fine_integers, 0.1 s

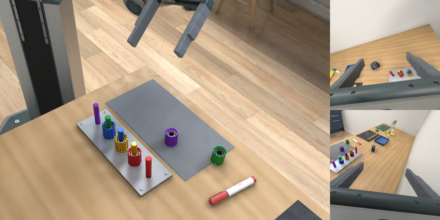R 587 67 341, 35 81 -47, 94 -33 12, 128. L 384 537 327, 81 -32 -49, -49 -82 -28, 128. Camera 1091 669 839, -71 -11 -70, -17 98 2
58737,6683,34086,-18546,-14104,-12124,12800,38431,53669,32705,25312,-9231,15717,12800

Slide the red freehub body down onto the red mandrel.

58779,6660,34083,-18546,-14104,-12124,12800,38486,53652,32675,25312,-9231,15717,12800
